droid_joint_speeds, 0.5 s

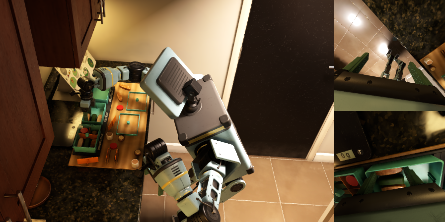R joints 119 43 -84 72 -84 90 43, 620 -297 43, 4 16 -99, -23 -96 -17, 74. L joints 144 69 -78 125 120 -113 83, 343 318 208, 0 0 -100, 35 -94 0, 110. Torso joints 392. Base. Camera 519 1207 1446, -17 -72 -67, -98 18 6

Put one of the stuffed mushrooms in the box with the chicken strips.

[0.09, -0.01, 0.03, -0.02, 0.03, 0.11, 0.01, 0.32, 0.00, 0.00, 0.00, 0.00, 0.00, 0.00, 0.00, 0.00, 0.000, 0.000, 0.000, 0.000]
